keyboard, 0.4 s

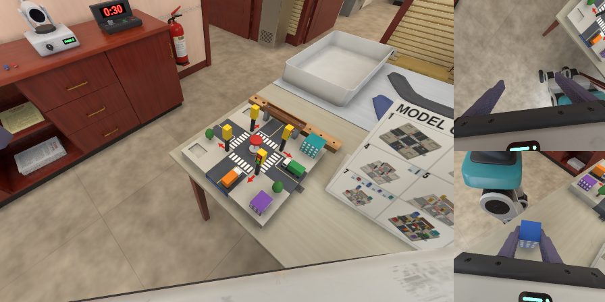R 341 479 -21, -67 74 2, 4 1 100, 44. L -366 182 152, 0 100 0, 99 0 13, 128. Base. Camera 1345, 0 80 60, 100 0 0

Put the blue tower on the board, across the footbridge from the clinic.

R> a1 r28 w2 x4
